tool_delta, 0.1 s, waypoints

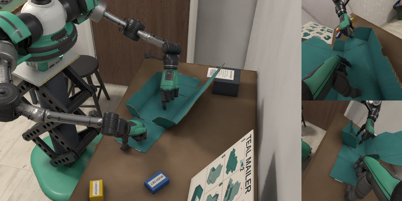R -84 862 821, 3 100 5, 61 -6 79, 33, tips 16 13 108, 16 80 108, 6 44 74, -10 40 66, -22 39 59. L 47 844 1046, 1 100 -1, 14 0 99, 52, tips 14 -1 124, 15 -91 125, 6 -44 73, -9 -40 65, -21 -39 59. Base. Camera 861, -1 63 78, 100 2 0

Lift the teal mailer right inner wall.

R500508503489501500498t501500499i500499500m500500500r500500501l501500499 L500502514499501500498t500498500i501499500m500500500r500500500l500500499 B500500500
